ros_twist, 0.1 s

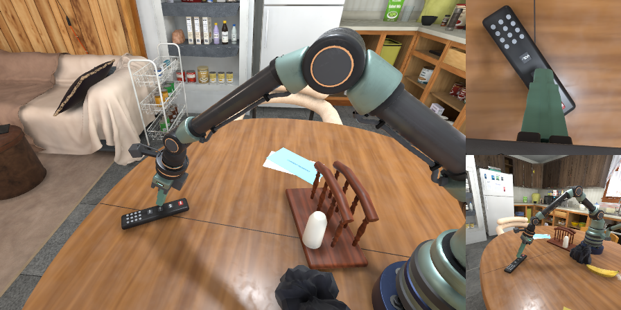R 544 258 797, 36 17 -92, 55 -83 6, 0. Camera 88 384 1255, 63 -51 -58, -64 -77 -1

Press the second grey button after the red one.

twist: {linear: {x: 0.004, y: 0.014, z: -0.051}, angular: {x: 0.00, y: 0.00, z: 0.00}}
gripper: {position: 0.000}
